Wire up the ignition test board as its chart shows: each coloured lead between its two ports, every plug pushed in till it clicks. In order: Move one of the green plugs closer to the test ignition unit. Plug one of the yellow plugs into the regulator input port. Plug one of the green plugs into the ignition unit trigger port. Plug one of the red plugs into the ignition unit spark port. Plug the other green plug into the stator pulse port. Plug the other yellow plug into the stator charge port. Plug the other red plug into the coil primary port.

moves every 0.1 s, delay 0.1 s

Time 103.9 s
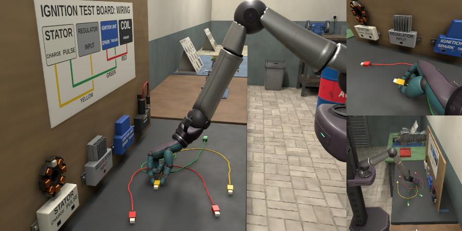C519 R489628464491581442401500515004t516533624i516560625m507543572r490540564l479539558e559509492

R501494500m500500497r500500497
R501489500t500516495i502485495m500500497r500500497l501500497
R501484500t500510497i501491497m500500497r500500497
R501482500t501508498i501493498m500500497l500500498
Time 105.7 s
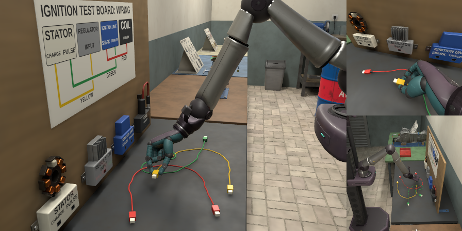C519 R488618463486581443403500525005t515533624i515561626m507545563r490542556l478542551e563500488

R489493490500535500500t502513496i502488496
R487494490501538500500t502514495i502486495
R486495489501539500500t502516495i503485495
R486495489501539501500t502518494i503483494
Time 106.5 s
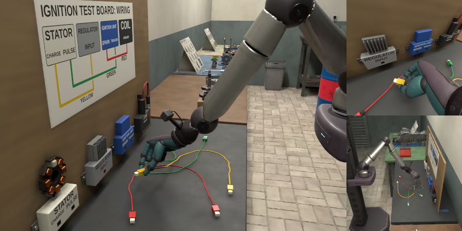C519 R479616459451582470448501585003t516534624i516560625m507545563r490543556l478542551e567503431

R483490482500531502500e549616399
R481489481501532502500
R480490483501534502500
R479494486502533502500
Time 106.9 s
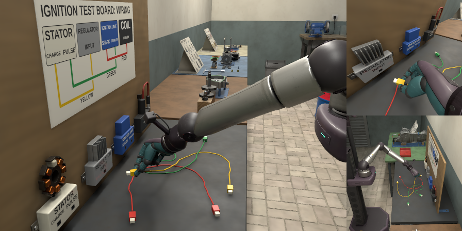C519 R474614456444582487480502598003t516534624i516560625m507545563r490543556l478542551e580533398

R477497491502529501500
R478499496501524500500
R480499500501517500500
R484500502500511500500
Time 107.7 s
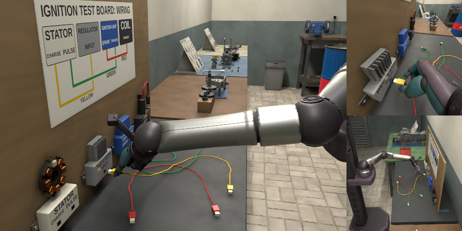C519 R462613453443581513522500598004t516534624i516560625m507545563r490543556l478542551e573557402

R501499501
hold
hold
hold
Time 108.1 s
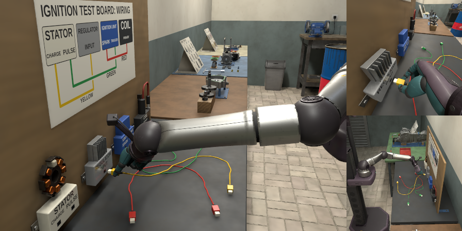C519 R462613453443581513522500598005t516533624i515561626m507546562r490543556l478542551e573557403

R501499501
R501499502
hold
hold
hold
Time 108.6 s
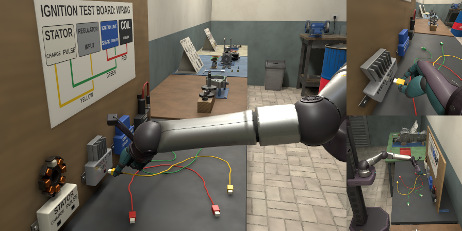C519 R462613453443581513522500598005t516533624i515561626m507546562r490543556l478542551e573557403

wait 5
R499498499501501500500
R497498498501501499500
R495498499501501499500
R495499500
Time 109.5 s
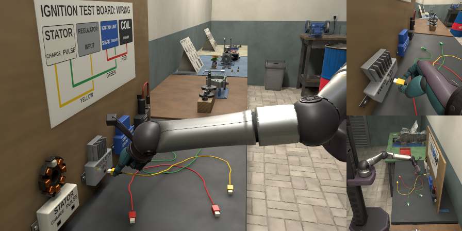C519 R461613453443581513523500597005t516533624i515561626m507546562r490543556l478542551e573557403

R496499501
R496499502
R496499502
R496499501
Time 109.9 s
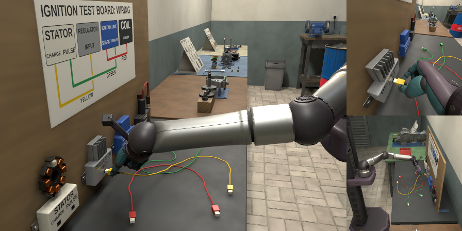C519 R460613453444581514523499597005t516533624i515561626m507546562r490543556l478542551e571558405

R497499501
R497499501
hold
R498499501t502510497i502489496
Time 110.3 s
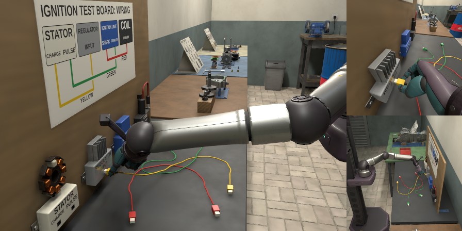C519 R458613453444582514523499597005t515534624i515561626m507546562r490543556l478542551e570558406

Rt502511497i502487496
Rt503513496i503485495
Rt503515495i503483494
Rt503516494i503481493
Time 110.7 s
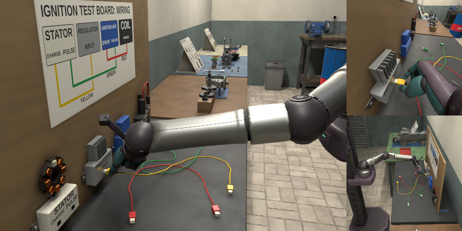C519 R458613453444582514523499597004t515534624i515561626m507546562r490543556l478542551e569558407

R499499500t504521492i504477490m499499501r499500500
R497500499500503500500t505531486i506468484
R495500498500506500500t505532485i506467483
R492499496500507501500i504466482
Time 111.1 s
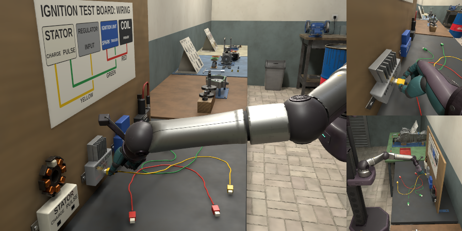C519 R458613454444582515524499597002t515535624i518561626m506545563r490543556l478542551e569558407

R491499497500508501500t506531485
R491499497
R491499498
R491499499
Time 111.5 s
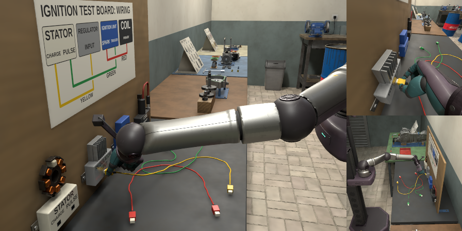C519 R457613453446582520533499594002t514536623i516561626m506545563r489543556l478542551e565559412

R490499500t505530485
R490499500
R490500500
hold
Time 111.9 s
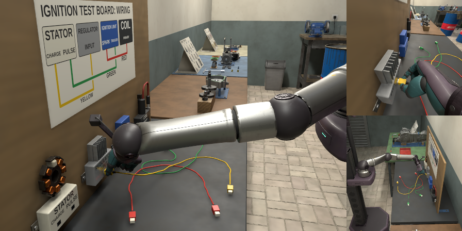C519 R455613453446582521534499594001t512538622i515563626m506545563r489543556l478542551e563559415

hold
R497500500500495501500
R500500502500492501500
R504500502500490501500
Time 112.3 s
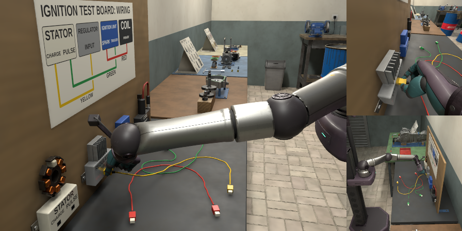C519 R455613453446582520534499594000t511538622i515563626m506545563r489543556l478542551e562559415

R506500503500491500500
R505500502500493500500
hold
R503499501
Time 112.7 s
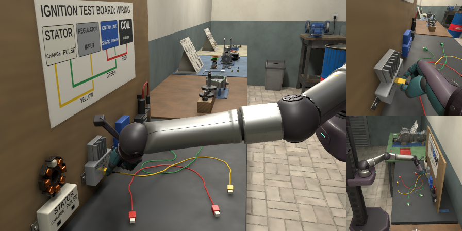C519 R456614453444582515525499597001t514537623i516562626m506545563r489543556l478542551e567558409

Rt502525490i504472488m500501499
Rt501517494i503480493r500500499l500501499
Rt500516494i502482493
Rt501520492i502479491
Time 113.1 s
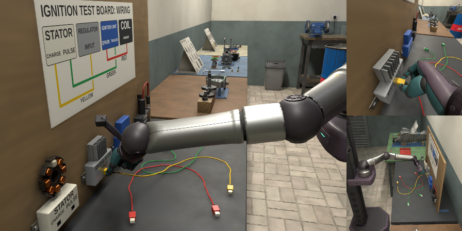C519 R456614454444581515523499597003t514536624i516562626m506546562r490543555l478543550e568558408

Rt501523490i503475490l500499501
Rt500512496i501487496l500500501
Rt500499500i499500500l501500500
Rt500497500i499502500l500501500
Rt500496500i500504500
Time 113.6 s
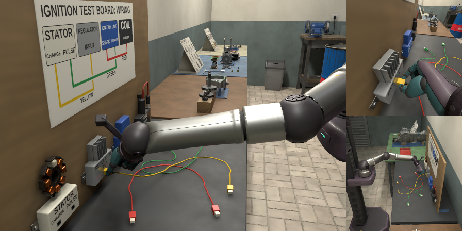C519 R456614454444581514523499597005t515534624i516563626m506546562r490543555l478542550e568558408

Rt500492500i500507499m500500502r500499502l500499501
Rt500492500i499506499m500498507r500499503l501497505
Ri499503500m500498508r500498507l501498504
Ri499500500m500500506r500499505l501499504
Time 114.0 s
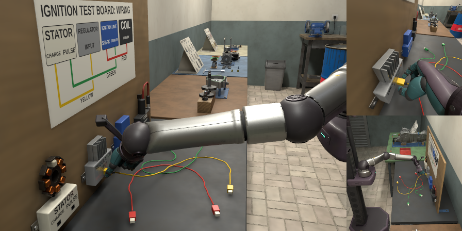C519 R456614453444582514523499597015t515526624i516569625m506544566r490542557l478540553e568558408

Rt500500501m500500502r500499502
R500499501m500500502r500498503l500500502
R503496501m500500502r500498503l500500502
R509490501500501500500m500500502e506498493
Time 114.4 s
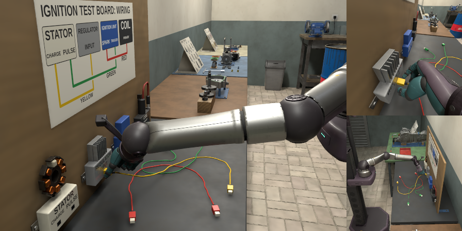C519 R456614453444582514523499597016t514525625i515569625m506544571r490540562l478540556e568558408

R519484506500504500500m500500502r500500502l501500502e511493487
R530480517500507500500m500500502e515492483
R537482532500511501500m500500502r500501501
R541490548500515501500r500501501l500499501
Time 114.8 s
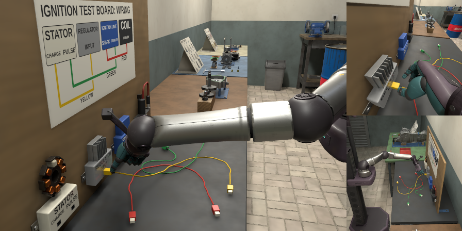C519 R462609456445581517528499596016t514526625i515569625m506544573r490539565l478540558e571556405

R541498559500518501500
R540504566500520500500
R539507569500520500500e490505510
R538508570500520500500e488507513
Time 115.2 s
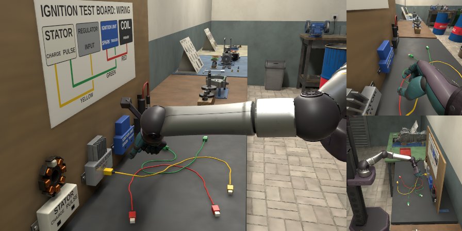C519 R474608475448581527545499589016t514526625i515569625m506544574r490540566l478539559e573555403

R537509570500520501500e483508518
R537509570500520501500e481507521
R536511568500520501500e481508523
R535513567500519500500e479509527
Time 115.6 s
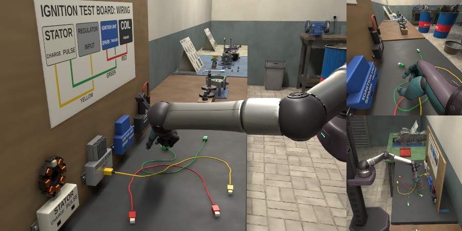C519 R486611497455581538563500577016t514526625i515569625m506544574r490540566l478539559e568557408

R531515561500517500500e480512528
R526517554500515500500
R518518542500512500500
R510517530500509500500
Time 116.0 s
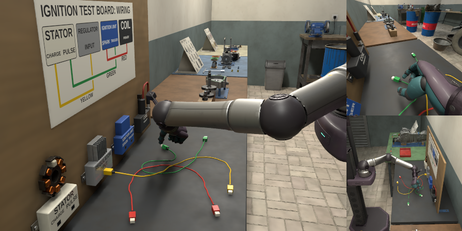C519 R496617517462581545577500564016t514526625i515569625m506544574r490540566l478539559e562560416

R505514519
hold
hold
hold
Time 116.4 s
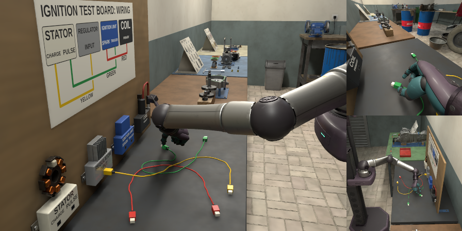C519 R497621523465581548580500559016t514526625i515569625m506544574r490540566l478539559e559563422

hold
R499504503
R497508505
R496512507
R496514506
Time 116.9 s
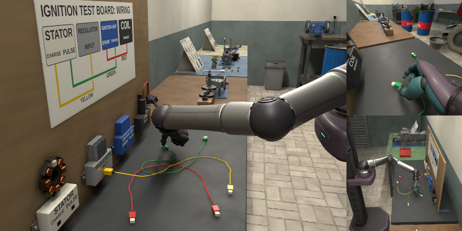C519 R497622523465581548581500559016t514526625i515569625m506544574r490540566l478539559e558563423

R497514505499500501500
R498512503t501501500
R499509502t501506499i500495499l501500500
Rt500502500i499497500
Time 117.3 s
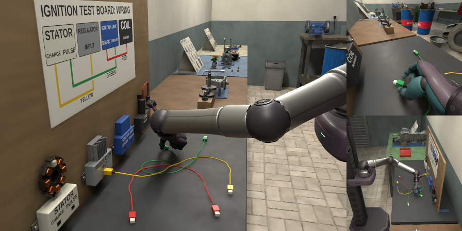C519 R495626525465581547581500559015t515526625i515569625m506544574r490540566l478539559e557565426

R501503501t500507498i500494499r500500499
Rt500498500i500500501r500500501
Rt500503500i500496500r500500501
hold
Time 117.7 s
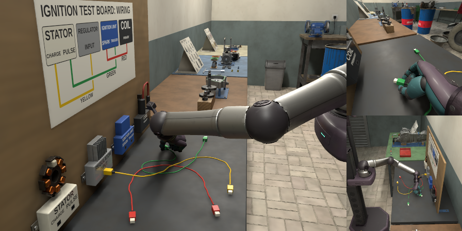C519 R495628525465581547581501559008t515531624i515565625m506544574r490540566l479539559e557566426

Ri500495500
Rt500504500i501495500
Rt500503499i500497499r500500499
Rt501509497i501493497m500500498r500500497l500500498
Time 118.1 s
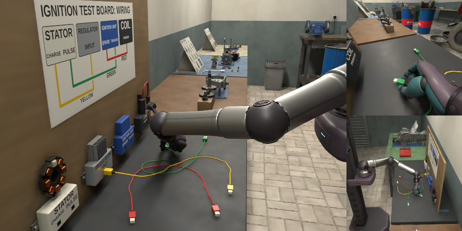C519 R495628525464581547581501559007t515531625i516562626m506544574r490540567l479539559e557566426

Rt501514496i502489496m500500497
Rt501510497i501492497r500500497l501500497
R501498501t501507498i501494498m500500497r500500497
R501495501t501506498m500500497r500500497l501501498
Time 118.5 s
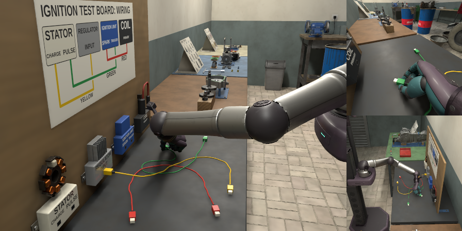C519 R495628525465581547581501559004t515533624i516561625m506544572r490540564l479539557e557566426

R501491500m500500497r500500497l500500498
R501486500i501495499m500500497r500500497l500500498
R501483500
R501483500t501507498m500500497r500501497l500501498
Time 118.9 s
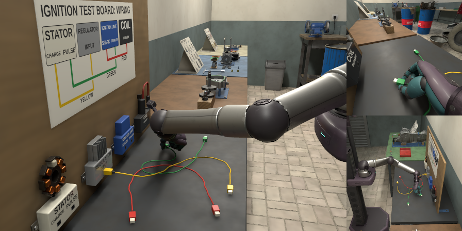C519 R495626525465581547581501559005t515532624i516561625m506544568r490540560l479540554e557565426

R501485501
Ri500493498m500500497l500501498
hold
Rm500501498r500501499l500501499
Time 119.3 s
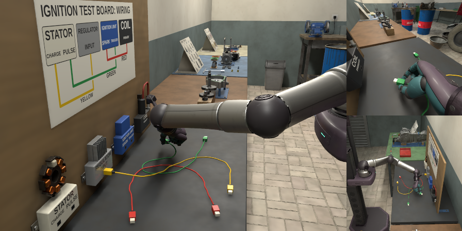C519 R495621525465581547581501559005t515532624i516561625m507544565r490541558l478541552e557562425

hold
R501499500
Rt502507498r499501499
hold
hold
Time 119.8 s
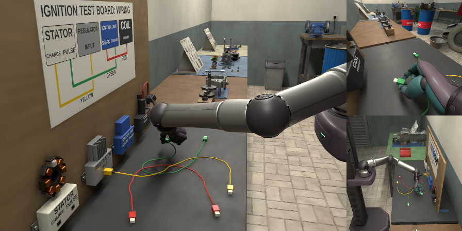C519 R495621525465581547581501559006t515532624i515561625m507545563r490542556l478542551e557562425

R500493500500498500500
R498487498500495500500e503495493
R494483492500488500500e507491485
R490483485500481500500e511490479
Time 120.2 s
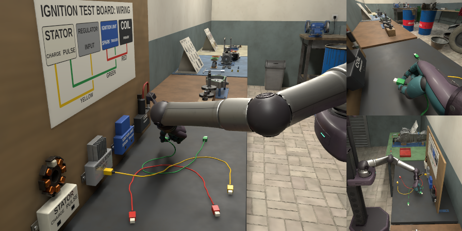C519 R495619525463581546579501562006t516532624i515561625m507545563r490542556l478542551e557561424

R484486478500473500500
R480489474501468500500
R478493472501465499500
R476494472501465499500t500508498i501493498r500501500
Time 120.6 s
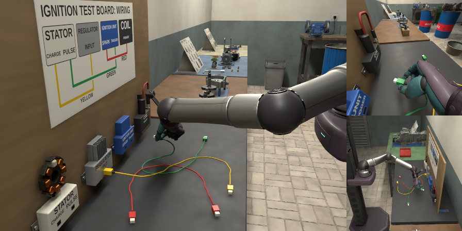C519 R489615517452581534558500582006t516532624i515561625m507545563r490542556l478542551e561557417

R474495477501469500500t500507498i501494498
R471497484500475500500
R473499492500483500500t501507498
R477500498500490500500
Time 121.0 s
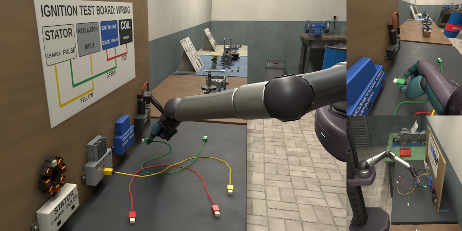C519 R478614509444581516526500597005t515532624i516561625m507545563r490543556l478542551e562547414

R485500501
hold
hold
hold
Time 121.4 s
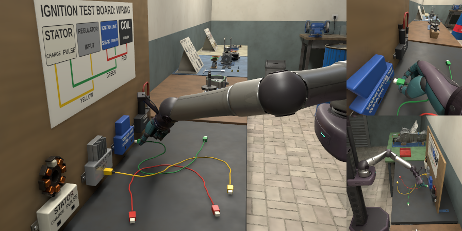C519 R474614509443581513522499598005t515533624i516561625m507545563r490543556l478542551e561546416

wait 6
R500499500505500500500
R499499499510501500500
R497500498514501500500
R496500498514502501500t503507498
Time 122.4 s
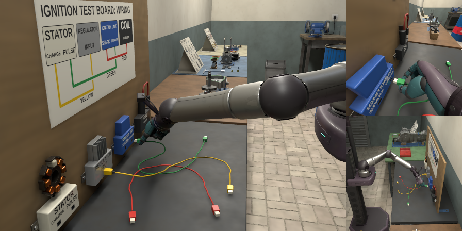C519 R474614509444581517522495597005t515533624i516561625m507545563r490543556l478542551e562550415

R496500499511501501500
R496499500
R496499501
R496499502
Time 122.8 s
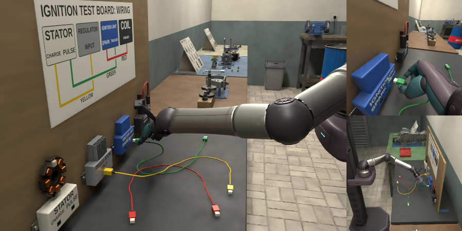C519 R473614509443578528524483596006t516532624i516561625m507545563r490543556l478542551e564562413

R496499502
R496499501t500507498
R496499501
R496499500t501508498i501493498
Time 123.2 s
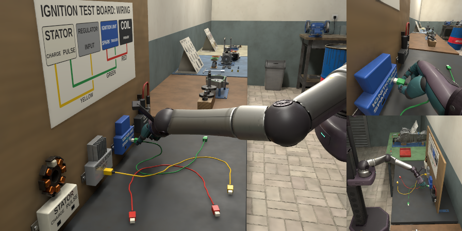C519 R471614510443577528524482595005t515533624i515561625m507545563r490543556l478542551e564563414

R496499500t502509498i501490498
Rt502507498i501492498
Rt502509498i501490497
Rt503511497i502489496
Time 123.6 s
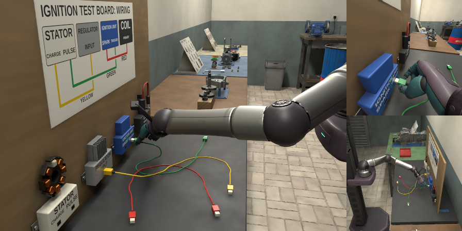C519 R470614509443577528524482595004t515533624i515561625m507545563r490543556l478542551e564563415

Rt503513496i502487496
Rt503515495i502486495
Rt504517494i503484494
R500499501
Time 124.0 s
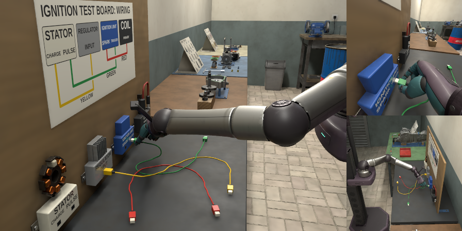C519 R470614509443577528524482595004t515534624i516560625m507545563r490543556l478542551e563563415

R502499500
R504499500
R506499499
R508500500498500500500t503516495
